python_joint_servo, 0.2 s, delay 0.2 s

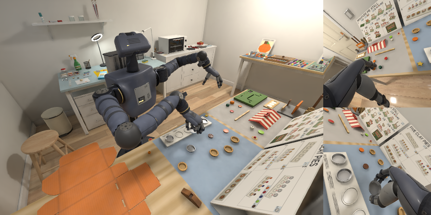R joints 93 20 -89 116 56 -84 81, 472 36 77, 1 0 -100, 96 29 0, 41, tips 15 17 125, 24 74 126, 6 73 125, -10 40 64, -22 39 57. L joints 97 104 -72 127 83 -80 35, 380 450 170, 0 0 -100, -98 -21 0, 96, tips 15 12 123, 21 -106 124, 4 -106 125, -13 -107 122, -28 -104 102. Torso joints 551. Base. Camera 701 -494 621, -54 62 -57, 76 64 -3
right.servo_j([1.617, 0.348, -1.553, 2.018, 0.983, -1.466, 1.407])
right.gripper.move(0.041)
right.move_thumb(0.015, 0.017, 0.125)
right.move_index(0.024, 0.074, 0.126)
right.move_middle(0.006, 0.073, 0.125)
right.move_ring(-0.010, 0.040, 0.064)
right.move_little(-0.022, 0.039, 0.057)
left.servo_j([1.690, 1.822, -1.249, 2.223, 1.445, -1.404, 0.611])
left.gripper.move(0.096)
left.move_thumb(0.015, 0.012, 0.123)
left.move_index(0.021, -0.106, 0.124)
left.move_middle(0.004, -0.106, 0.125)
left.move_ring(-0.013, -0.107, 0.122)
left.move_little(-0.028, -0.104, 0.102)
torso.move(0.551)
base.move(0.000, 0.000, 0.000)

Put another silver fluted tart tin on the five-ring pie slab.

right.servo_j([1.585, 0.221, -1.608, 2.077, 0.919, -1.538, 1.583])
right.gripper.move(0.038)
right.move_thumb(0.015, 0.020, 0.125)
right.move_middle(0.006, 0.072, 0.126)
right.move_little(-0.021, 0.039, 0.057)
left.servo_j([1.679, 1.823, -1.245, 2.226, 1.443, -1.398, 0.614])
torso.move(0.553)
